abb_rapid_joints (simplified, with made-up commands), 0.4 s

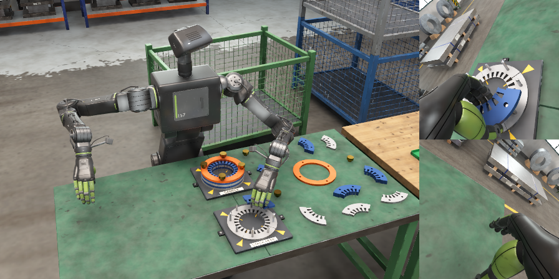R joints 112 114 -108 124 70 -62 23, 334 -484 168, 0 1 -100, 99 -17 0, 96, tips 15 -12 123, 21 106 124, 4 106 125, -13 107 122, -28 104 102. L joints 41 38 -38 97 66 -71 -11, 510 150 83, -5 -7 -100, -67 74 -2, 43, tips 16 -16 124, 21 -74 125, 4 -73 125, -13 -78 121, -28 -70 109. Torso joints 444. Base. Camera 1725 -465 1217, -80 27 -53, 33 94 -1
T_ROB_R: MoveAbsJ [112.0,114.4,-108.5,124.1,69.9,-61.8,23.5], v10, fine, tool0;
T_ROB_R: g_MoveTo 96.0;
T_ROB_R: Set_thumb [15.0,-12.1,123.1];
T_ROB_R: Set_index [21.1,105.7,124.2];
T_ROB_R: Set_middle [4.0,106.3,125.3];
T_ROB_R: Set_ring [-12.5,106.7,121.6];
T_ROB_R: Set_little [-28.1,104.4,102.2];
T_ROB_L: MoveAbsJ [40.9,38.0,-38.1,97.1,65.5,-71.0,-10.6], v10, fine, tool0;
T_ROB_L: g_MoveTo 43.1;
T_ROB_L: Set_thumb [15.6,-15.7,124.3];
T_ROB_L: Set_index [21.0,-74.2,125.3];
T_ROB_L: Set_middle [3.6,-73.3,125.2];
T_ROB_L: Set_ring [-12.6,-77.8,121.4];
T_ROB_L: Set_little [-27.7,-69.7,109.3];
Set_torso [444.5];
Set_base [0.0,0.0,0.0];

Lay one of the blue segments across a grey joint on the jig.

T_ROB_L: MoveAbsJ [40.1,37.7,-38.3,96.4,65.1,-69.9,-11.3], v30, fine, tool0;
T_ROB_L: g_MoveTo 28.5;
T_ROB_L: Set_thumb [15.4,-39.7,119.3];
T_ROB_L: Set_index [20.9,-60.1,122.3];
T_ROB_L: Set_middle [3.8,-66.7,123.3];
T_ROB_L: Set_ring [-12.4,-74.4,121.4];
T_ROB_L: Set_little [-27.6,-69.6,109.2];
